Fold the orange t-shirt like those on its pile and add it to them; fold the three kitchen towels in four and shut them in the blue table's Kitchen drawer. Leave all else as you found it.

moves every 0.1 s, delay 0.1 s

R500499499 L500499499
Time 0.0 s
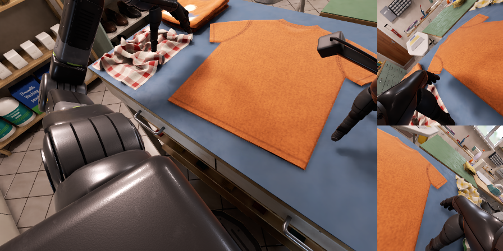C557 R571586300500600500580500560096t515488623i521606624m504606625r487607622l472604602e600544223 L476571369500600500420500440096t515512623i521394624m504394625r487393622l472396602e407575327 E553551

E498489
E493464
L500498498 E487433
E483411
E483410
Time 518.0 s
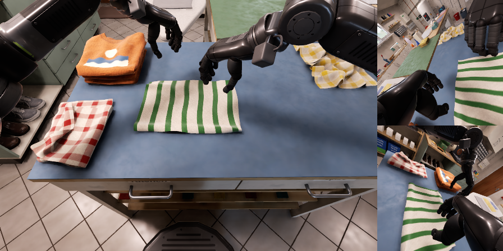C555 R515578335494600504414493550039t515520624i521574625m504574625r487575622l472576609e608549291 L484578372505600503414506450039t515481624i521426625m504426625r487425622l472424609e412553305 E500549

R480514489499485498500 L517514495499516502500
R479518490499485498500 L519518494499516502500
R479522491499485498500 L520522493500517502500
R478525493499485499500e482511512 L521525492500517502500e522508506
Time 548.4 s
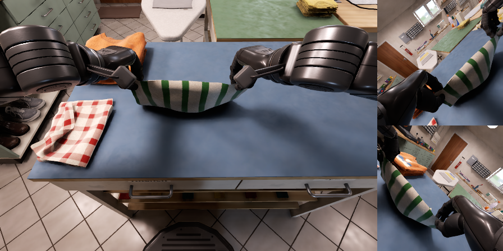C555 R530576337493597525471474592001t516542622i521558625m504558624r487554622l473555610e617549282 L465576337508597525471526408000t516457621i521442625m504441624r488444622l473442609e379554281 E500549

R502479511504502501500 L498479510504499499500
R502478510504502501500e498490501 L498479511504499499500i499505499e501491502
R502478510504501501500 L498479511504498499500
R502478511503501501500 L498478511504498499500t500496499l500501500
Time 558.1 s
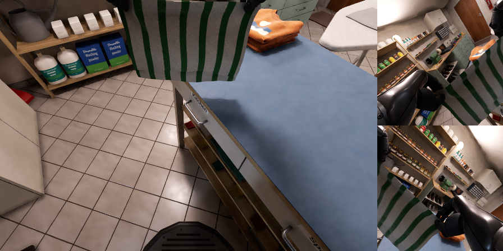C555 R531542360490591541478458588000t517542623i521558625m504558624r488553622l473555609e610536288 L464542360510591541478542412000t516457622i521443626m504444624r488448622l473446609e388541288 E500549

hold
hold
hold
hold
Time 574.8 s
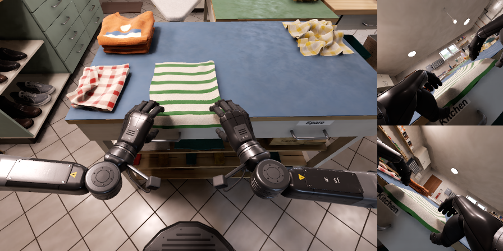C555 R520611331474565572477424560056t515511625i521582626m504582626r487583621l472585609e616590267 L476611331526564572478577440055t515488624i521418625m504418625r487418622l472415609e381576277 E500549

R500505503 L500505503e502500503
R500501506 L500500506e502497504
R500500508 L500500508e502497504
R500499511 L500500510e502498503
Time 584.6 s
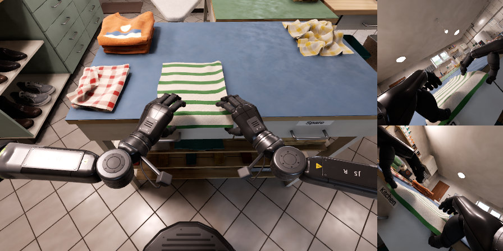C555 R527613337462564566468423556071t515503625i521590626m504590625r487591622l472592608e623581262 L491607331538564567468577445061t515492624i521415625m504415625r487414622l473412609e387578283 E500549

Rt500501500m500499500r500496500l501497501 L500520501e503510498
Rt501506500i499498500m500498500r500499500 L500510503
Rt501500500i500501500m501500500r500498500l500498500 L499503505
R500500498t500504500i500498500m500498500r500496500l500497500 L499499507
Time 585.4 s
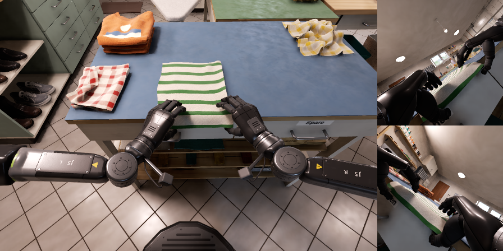C555 R527613337462564566468423556066t515507625i521589626m504588625r487586622l473585610e624581262 L491613335538564567468577445061t515492624i521415625m504415625r487414622l473412609e388580283 E500549

Rt500498500i500499500r500503500l500504499
Rr500503500l499507498
Rl500504499
Rt500502500i500499500m500498500r500498500 Lt500499500i500501500r500503500l500502500
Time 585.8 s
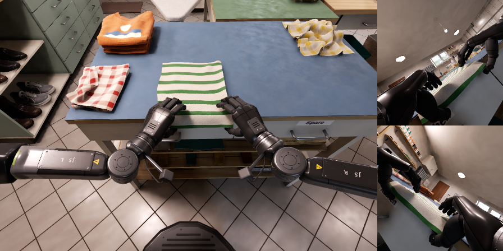C555 R527613337462564566468423556066t515507625i521588626m504587625r487588622l473588610e624581262 L491613336538564567468577445061t515492624i521415625m504415625r487414622l473412609e388580283 E500549

R500498499t500502500i500501500m500499500l500498500 L499498499t500494500i500503500m500501500r500507500l500506500
R500497498t500506500i500498500m500498500r500495500l500496500 L499497498t500497500m500502500r500502500l500501500
R501497497t500504500i500497500m500496500l499498500 Lt500497500m500501500r500504500l500504500
R501497497t500504500m500495500r500495500l499497499 L499497498t500494500i500504500m500503500r500504500l500504500
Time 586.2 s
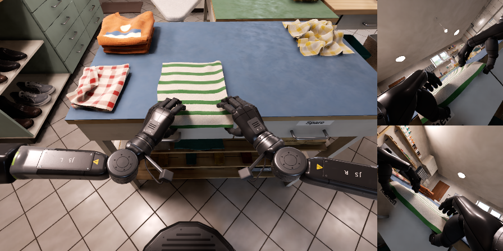C555 R527613337462564566468423556061t515510625i521587626m504585625r488584622l473585610e624581261 L490613336538564567468577445056t515488624i521418625m504416625r487418622l473416609e388580283 E500549

Rt500503500i500496500m500495500 L498497498t500497500m500505500r500502500l500503500
R501497498t500504500m500495500r500495500l500496500 L498496498t500497500i500502500m500502500r500503500l500503500
R501497498i500496500m500496500l500497500 Li500502500m500502500l500501500
R501497498t500504500i500496500m500495500r500495500l500495500 L499497498t500496500i500505500m500505500r500504500l500503500
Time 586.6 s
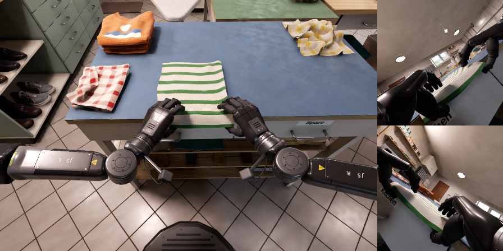C555 R528612336462564566468423556051t515514625i521583626m504579625r488579622l472581609e624580261 L490612335538564567468577445049t515484624i521421625m504420625r487422622l473421610e387580282 E500549

R501497498t500504500i500496500 L499497498
Rt500504500i500495500m500495500r500495500l500495500 L498497498t500496500i500504500m500505500r500504500l500503500
R500497498t500504500i500495500 L498497498t500501500i500499500m500501500r500504500l500504500
R500497497t500504500i500494500m500495500r500495500l500495500 L499497498t500496500i500502500m500501500r500505500l500505500
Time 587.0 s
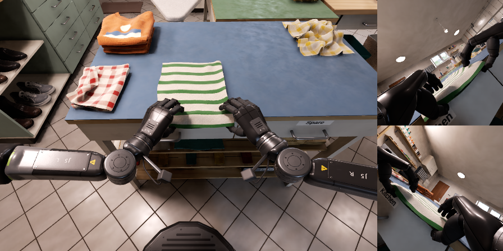C555 R528611336462564566468423556042t515519625i521577626m504573625r488574622l472576609e625579260 L490611335538564567468577445040t515481624i521426625m504425625r487426622l473424610e386579282 E500549

Rt500504500i500494500r500497500 L499497498t500499500m500502500r500503500l500501500
R501497498t500502500i500498500m500499500r500495500l500495500 L499497498t500496500i500504500m500505500r500504500l500504500
R501497498t500507499i500496499m500498499r500495500l500495500 L498497498t500496500i500504500m500505500
R501497498t500512498i500493499m500496499r500495500l500495500 L499497498i500504500m500505500r500504500l500504500
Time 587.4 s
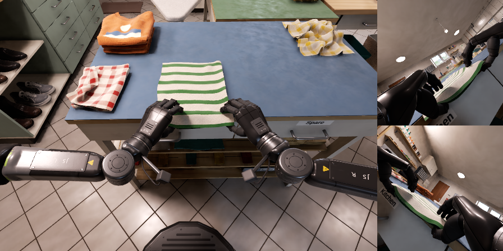C555 R529610335462564566468423556033t516522625i521572626m504570625r488568622l472570609e625579260 L489611334538564567468577445035t515478624i521428625m504428625r487431622l472428610e386579282 E500549

R500497497t500513497i500493498m500495499 L499497497t500496500i500504500m500505500l500504500
Rt500510498i500494499m500496500r500497500l501497500 L499497497t499496500i500504500m500505500r500504500l500505500
R501498497t500506498i500496499m500496499r500497500l501497500 Lt499496500i500504500m500505500
R501498498t500504499i500497500m500497500r500497500l500497500 L498498498t500496500i500504500m500505500r500505500l500505500
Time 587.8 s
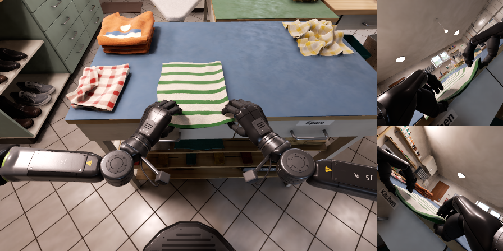C555 R529610334462564566468423556013t516536622i520564624m504565625r488564622l472566609e626578259 L489610333538564567468577445024t515473624i521433625m504435625r487435622l472433610e386579281 E500549

R501498497i500497500m500497500r500497500l500497500 L498498498t500496500i500504500m500505500
R501498497t500502500m500498500 L498498497t500496500i500504500m500505500r500505500l500505500
Rt500502500i500497500m500497500r500498500l500498500 L498499497t500496500i500504500m500505500
R501499498t500503500r500497500l500498500 L498499497t500496500i500504500m500503500
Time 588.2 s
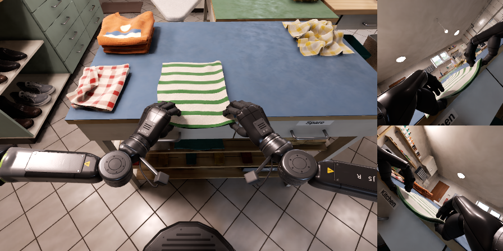C555 R529609333462564566468423556007t516539621i520560624m504561624r488560622l473562609e626578258 L488609333538564567468577445014t515469624i521438625m504441626r487441622l472439610e385579281 E500549

R500499498i500497500m500498500l500498500 Lt500495500i500504500
Rt500503500m500497500r500497500l500497500 Lt500497499i500501499m500502499r500505500l500505500
Ri500497499l500497500 Lt501492498i500504499m500504499r500506500l500506500
Rt500503499i500497499m500497499r500498500l500497500 Lt501489496i500506498m500505498
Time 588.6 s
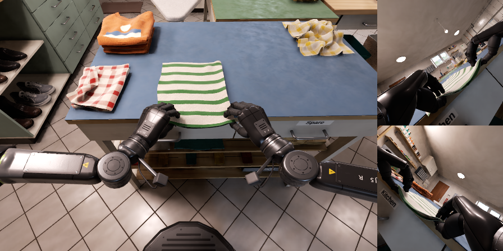C555 R530609333462564566468423556002t516541622i520558624m504558624r488557622l472559609e626578258 L488609332538564567468577445006t515464624i521442625m504444625r487444622l472442610e385578280 E500549

R500499499t500504499i500496499m500497499r500497500 L500499499t501490497r500503499
Rr500498500l500498500 L500499498l500501500
hold
Rt500504499r500499500 Lt501492497m500503499l500501500
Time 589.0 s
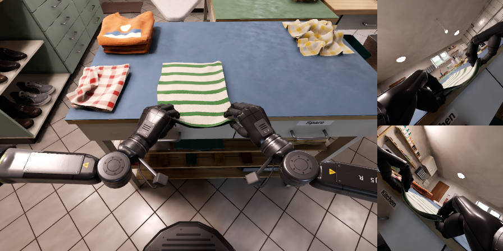C555 R530609333462564566468423556000t516542622i521558624m504556624r488554622l472556609e626578258 L488609332538564567468577445000t516460623i521444625m504446624r487449621l472446610e385579280 E500549

Ri500496499m500498500l500499500
hold
Rt500505499i500495499r500499500 Lr500501500
Rm500498499l500499500
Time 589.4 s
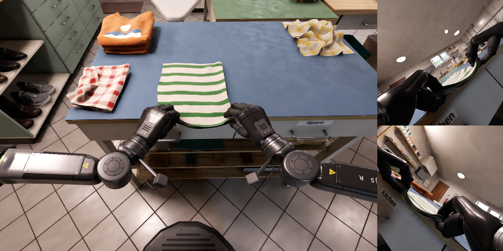C555 R530609333462564566468423556000t516542622i521557624m504556625r488554622l472555609e626578258 L488609332538564567468577445000t516460623i521444625m504446625r487449621l472447610e385579280 E500549

Rt501506498m500497499r500499500
Ri500494498r500498500l500498500
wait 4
R500493501499500499500 L499493502498500501500e499490504
R500486504497500498500 L498486505497500501500e498484506
R500480507496500498500 L498480509496500502500
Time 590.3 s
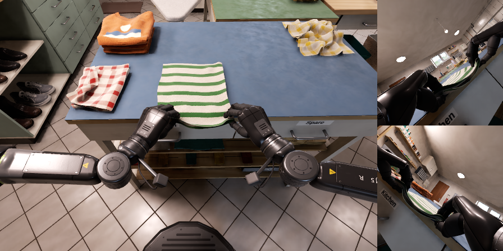C555 R530608333462565566467424556000t516542622i521557625m504555624r488551622l472553609e627576259 L488608333538565566467576444000t516460623i521444625m504446625r487450621l472447610e384576281 E500549

R499480510496500498500 L498481511496500502500
R499479513497500498500t500507498 L499478514496500502500
R499477515496500497500 L498477516496500502500
R499474518494500496500e499476516 L498474520494500504500
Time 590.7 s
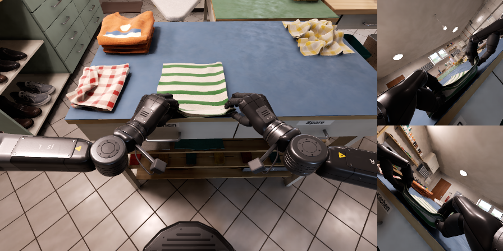C555 R530601337464570562465428560000t516542623i521557625m504554624r488551622l472553609e627571262 L487600337536570562466572440000t516460623i521444625m504446625r487450621l472447610e384568284 E500549

R499471522492500495500i499494498m501497499e497470520 L498472523492500505500
R499469528491500495500e494466523 L499469527491500505500
R499469531490500495500 L499469530491500506500
R499471532490500494500i500493498 L499471532491500506500e511455511
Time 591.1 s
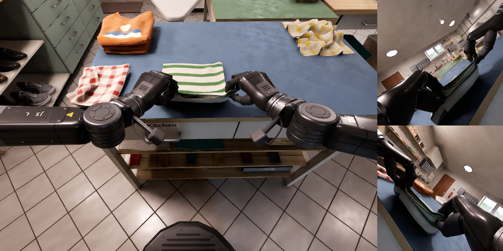C555 R529590347469578554461437567000t516542623i521557625m504554624r488551622l472553609e624559271 L487591346532578554461563433000t516459623i521444625m504446625r487450621l472447610e386553288 E500549

R498477530490500494500r500499500 L499477531490500506500
R498484528491500494500l500499500 L499484528490500505500
R498489525491500495500t500508497 L499488525491500505500
R499492524491500495500 L498492524491500505500
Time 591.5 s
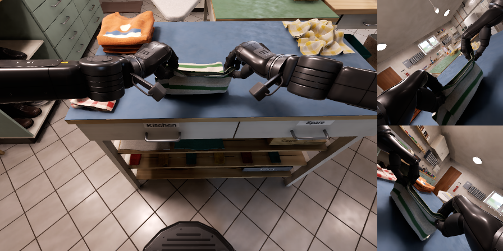C555 R529583358475586544456450575000t516542623i521557625m505554624r488550622l472553609e619547279 L487583358525586543457550425000t516459623i521444625m504446625r487450621l472447610e391539291 E500549

R499493523491500495500e482472517 L499493523491500505500
R498494523491501495500 L499495523491499505500
R498495523492501495500 L499496523492499505500e523472507
R498500522492500495500 L499500522492500505500e524478508
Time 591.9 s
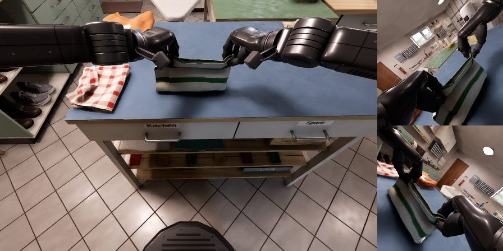C555 R529581367481593532454462580000t516542623i521557625m505554624r488550622l472552609e611537286 L486581367519593532454538420000t516459623i521444625m504446625r487450621l472447610e399529294 E500549

R499502522493500496500 L499501522493500504500e524484509
R499507522494500496500 L499507522493500504500
R499510522494500496500 L499510522494500504500
R499516520494500496500 L499517520494500504500
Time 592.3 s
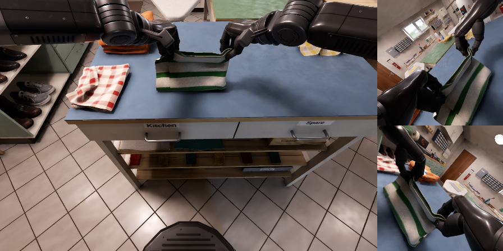C555 R528583376486596523452473583000t516542623i521557625m505554624r488550622l472552609e604535292 L486583376514596523452527417000t516459623i521444625m504446625r487450621l472447610e408525298 E500549

R498519521494500496500 L500520521494500504500
R499522521494500496500 L499523521493500504500
R499523519494500496500 L499523519494500504500
R499516512 L499516511496500502500
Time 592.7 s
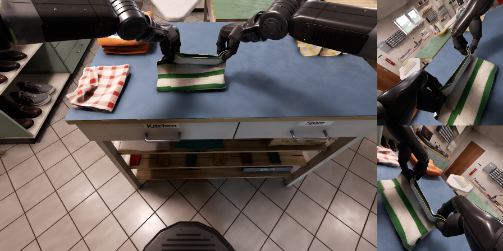C555 R528591384491599514450483585000t516542623i521557625m505554624r488550622l472552609e595539298 L486591384509599514451517415000t517459623i521444625m504446625r487450621l472447610e415531303 E500549

hold
R500498499500500500500
hold
L499499499
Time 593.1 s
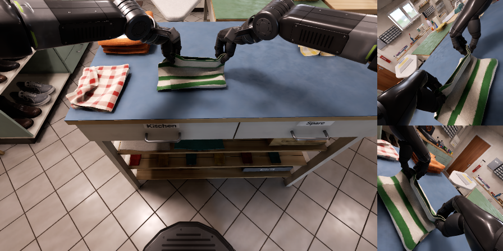C555 R528594386493599512450486585000t517542623i521557625m505554624r488550622l472552609e594540299 L486594386508599512450514414000t517459623i521444625m504446625r487450621l472447610e416533304 E500549

R500500499
hold
hold
hold
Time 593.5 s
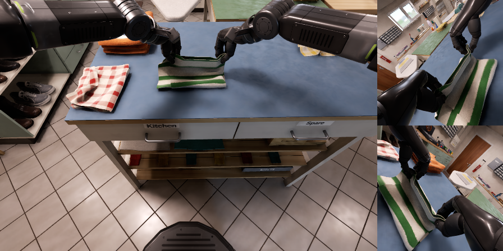C555 R528595386493599512450486586000t517542623i521557625m505554624r488550622l472552609e594540299 L486595386508599512450514414000t517459623i521444625m504446625r487450621l472447610e416533304 E500549

hold
R499503504499500498500 L499503504499500501500
R499508509497500497500 L499508509497500502500
R499512512495500497500 L500512512495500503500
R499511512495500498500 L499512512495500503500
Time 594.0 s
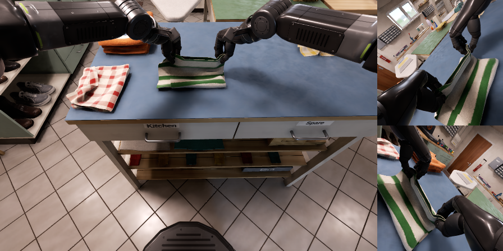C555 R528597389495599509450489586000t517542623i522557625m505554624r488550622l472552609e589542302 L486597389506599509450511414000t517459623i521444625m504447625r487450621l472447610e420536306 E500549

R500511510496500497500 L500510510496500503500
R499510509496500497500 L499510509496500503500
R499511508496500497500 L499511508496500503500
R499511508495500497500 L499512508495500503500
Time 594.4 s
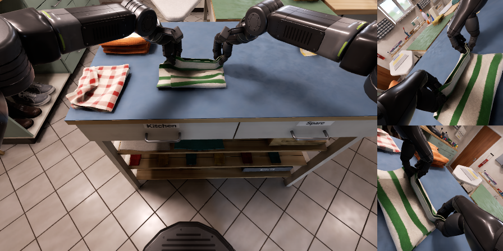C555 R528601393498600503450497586000t517542623i522557625m505554624r488550622l472552609e582546305 L485601393502600503450504414000t517459623i521444625m504447625r487450621l472447610e427542308 E500549

R500511508495501496500 L500511508495499503500
R500509507495501497500 L500509507495499503500
R500505505497500498500t499505499i499495499m500499500r500502500l500502500 L500505505497500502500t499496499i500504499m500501500r500498500l500499500
R500503503t499497501i499499500m499503501r500506500l500506500 L500502503t498503501i500499500m500496501r500493501l500495500
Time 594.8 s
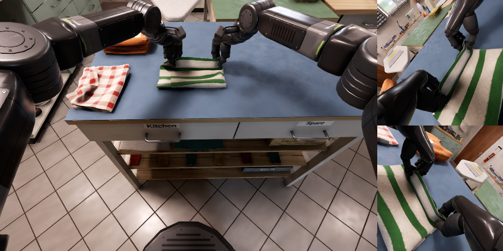C555 R528605396502600496450505587000t517542623i522557625m505554624r488550622l472552609e574549308 L485606396498600496450496413000t517458622i521443625m504447624r487450621l472447610e435547310 E500549

R500498503t498492502i500502500m499506501r500507500l500509500 L500499503t498508502i500498500m500493501r500492500l500493500
R500498503t498493501i500501499m500504500r500507500l500506500 L499498503t498508502i500498501r500492500l500493500
R499498503t499490501i500506500m500507500r500508500l500507500 L500498503t499509501i500495500m500493500r500493500l500494500
R498498503t500497500i500502500m500502500r500503500l500502500 L500498502t500504500i500497500m500497500r500496500l500495500
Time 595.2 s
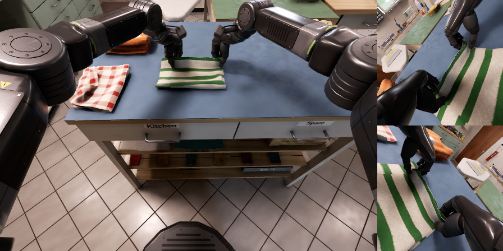C555 R528606398503600495450505586008t515535624i521559625m504559625r488558622l472560609e572550308 L485606398498600495450495413010t515465624i521440626m504441625r487441621l472440610e438548310 E500549

R499498502t500494500i500506500m500506500r500507500l500507500 L500498502t500506500i500494500m500494500r500494500l500493500
R500498501t500499500i500501500m500502500r500502500l501503500 L499498501t500502500i500498500m500498500r500498500l500496500
R500498501t500493500i500507500m500507500r500507500l501507500 L500498501t500506500i500494500m500494500r500494500l500494500
Rt500498500i500502500m500502500r500502500l500502500 L500498500t500502500i500498500m500498500r500498500l500498500
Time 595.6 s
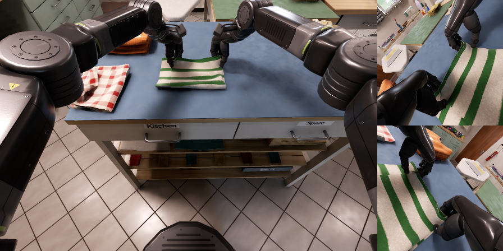C555 R528606399502600496450505586018t515530625i521564625m504564625r488564622l472566609e570550309 L485606399498600495450495414020t515471624i521436625m504436625r487435621l472433610e440549310 E500549

R499498500t500493500i500507500m500506500r500507500l500507500 L500498500t500506500i500494500m500494500r500493500l500494500
Rm500505500
R500498499 Lt500504500r500496500
L500498498
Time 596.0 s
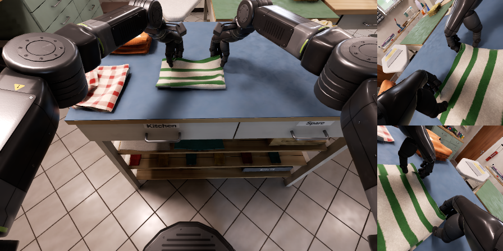C555 R528606399503600496450505586032t515524625i521570625m504571625r488571622l473573609e569550309 L485606400498600495450495413032t515476624i521430625m504430625r487428622l472427610e441549310 E500549

hold
hold
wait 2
R500498497 L499498497
hold
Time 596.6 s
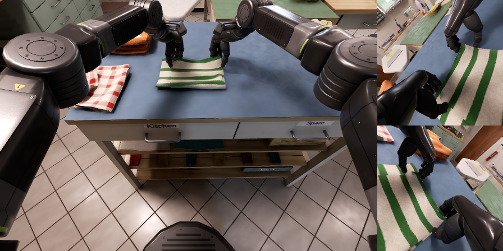C555 R528605400503600496450505586034t515523625i521571625m504572625r488572622l473574609e569550309 L485606400498600495450495413033t515477624i521429625m504429625r487428622l472427610e441549310 E500549

hold
hold
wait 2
R500498500t500498500i500502500m500501500r500502500l500502500 L500499499t500503500i500497500m500497500r500498500l500497500
R500498501 L500499501
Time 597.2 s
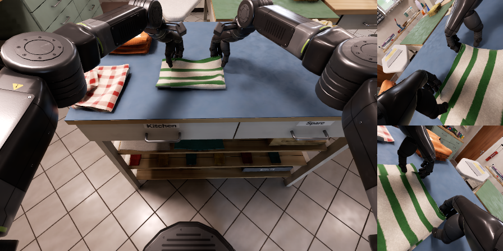C555 R528605399503600496450505586034t515522625i521572625m504572625r488572622l473574609e569550309 L485605400498600496450495413034t515478624i521429625m504429625r487428622l472426610e441549310 E500549

R500499501501500500500t500494500i500505500m500505500r500505500l500505500 L499499501501500500500t500505500i500495500m500494500r500495500l500495500
R501499501t500498500i500501500m500502500r500501500l500501500 L499498501t500502500i500498500m500498500r500498500l500498500
R501498501501500501500t500494500i500506500m500506500r500506500l500506500 L498498501501500500500t500506500i500495500m500495500r500494500l500494500
R501497501501500501500t500498500i500502500m500502500r500502500l500502500 L499498500501500499500t500503500i500498500m500498500r500498500l500498500
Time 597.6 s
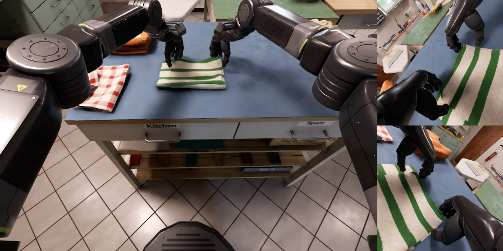C555 R528605401502600496450504586042t515518625i521575625m504576625r488576622l473578609e568550309 L485605401498600496450496413043t515482624i521424625m504424625r487423622l472421610e443550310 E500549

R501498501t500493500i500507500m500507500r500507500l500507500 L499498500t500507500i500494500m500494500r500494500l500494499
R500497500501500500500t500498500i500501500m500501500r500501500l500501500 L499497500501500499500t500502500i500498500m500498500r500498500l500499499
R500497499501500501500t500494500i500506500m500506500r500506500l500504500 L499497499t500506500i500493500m500494500r500493500l500493500
R500496499502500501500t500495500i500505500m500505500r500505500l500505500 L498497498502500499500
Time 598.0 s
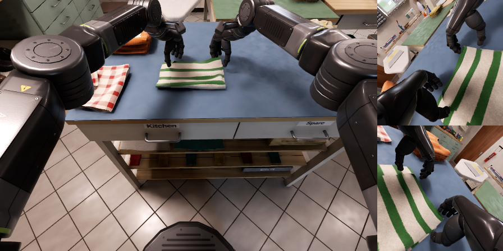C555 R529605401501600498450503586052t514513625i521580625m504581625r487581622l472583609e568551309 L485605402499600497450497413054t514488624i521419625m504419625r487418622l472416609e443550310 E500549

R501493499502500501500l500505500 L497493498
R501489498503500501500 L497489498503500499500l501500500
R502482498503500502500e508489499 L498482497503500498500
R502478498503500502500e508487498 L498477497503500498500e488485498
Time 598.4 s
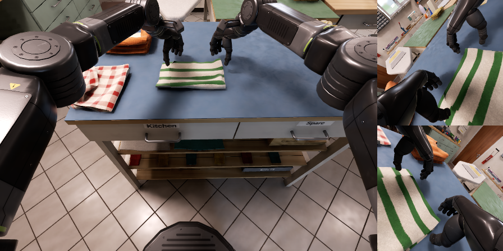C555 R529601402499600501450499586061t514509625i521585625m504585625r487585622l472588609e571549308 L484601402500600501450501413061t514491624i521415625m503415625r487414622l473412610e438548310 E500549

R502474498503500502500 L498474497503500498500
R502476497503500501500t501501500r500499500l500499500 L497476497503500498500t501499500i500501500m501501500r500501500l500501500
R504478495504502502500i500499500m500499500 L496478496504499498500
R504480493504503502500t500502500i500498500m500497500r500498500l500498500 L495480494504497498500t500498500i500503500m500502500r500503500
